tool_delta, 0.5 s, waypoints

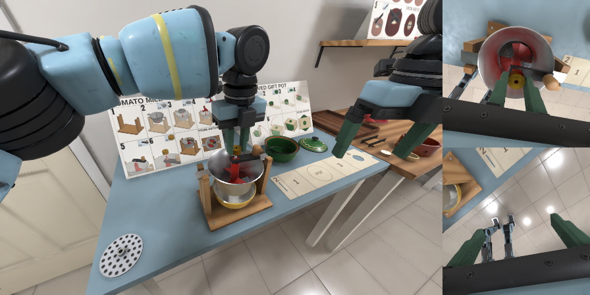R 285 166 234, 0 100 0, 100 0 0, 110. L 39 216 319, 1 100 1, 92 -1 39, 26. Head 0 34. Camera 429, 0 56 83, 100 0 0

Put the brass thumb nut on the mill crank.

R500500500 L501500511501500500494 E500500
